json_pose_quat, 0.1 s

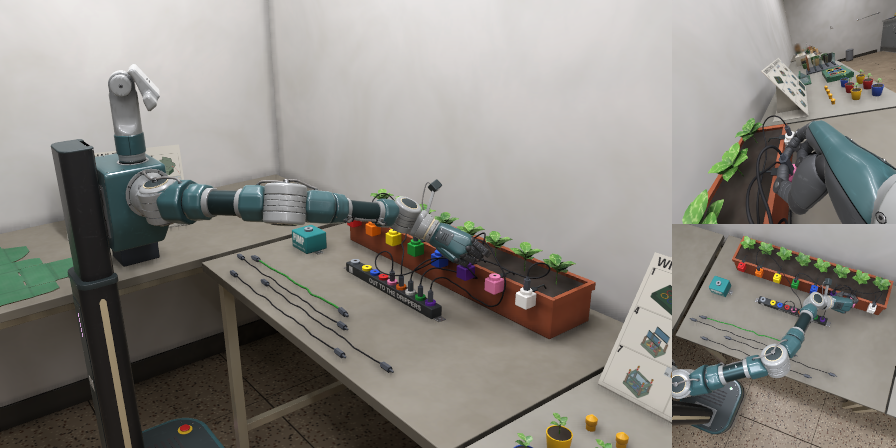R 698 -641 171, 79 -19 -59, -19 -98 6, 1, tips 18 36 106, 18 58 108, 7 45 63, -10 43 56, -22 42 51. Base. Camera -434 -1708 836, 51 78 -35, 83 -56 -4
{"arm": {"position": [0.698, -0.641, 0.171], "rotation": [0.071, 0.888, -0.074, 0.449], "gripper": 0.001, "thumb": [0.018, 0.036, 0.106], "index": [0.018, 0.058, 0.108], "middle": [0.007, 0.045, 0.063], "ring": [-0.010, 0.043, 0.056], "little": [-0.022, 0.042, 0.051]}, "base": [0.000, 0.000, 0.000]}

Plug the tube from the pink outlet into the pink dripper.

{"arm": {"position": [0.713, -0.653, 0.153], "rotation": [0.067, 0.879, -0.061, 0.468], "gripper": 0.000, "thumb": [0.021, 0.061, 0.088], "index": [0.024, 0.032, 0.088], "middle": [0.007, 0.045, 0.062], "ring": [-0.011, 0.043, 0.055], "little": [-0.022, 0.042, 0.050]}}
